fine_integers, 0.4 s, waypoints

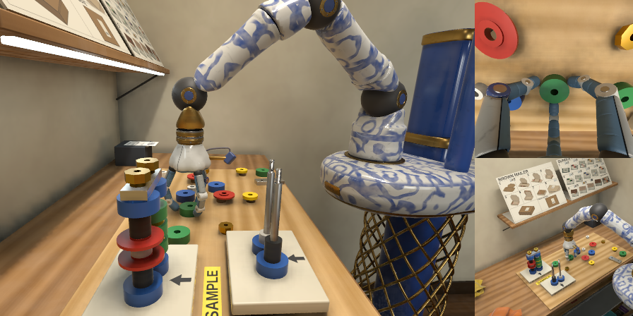R 594 -5 29, 0 0 -100, 72 70 0, 51, tips 0 -34 146, 29 17 146, -29 17 146. Base. Camera 713 600 300, -35 -91 -25, -94 35 4
59382,-493,2876,12197,28946,-51,5114,0,-3409,14616,2898,1682,14603,-2863,1663,14633,0,0,0

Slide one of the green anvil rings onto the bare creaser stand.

59425,-490,2737,12179,28934,-39,4987,0,-3126,14714,2713,1515,14693,-2925,1661,14677,-5,23,0
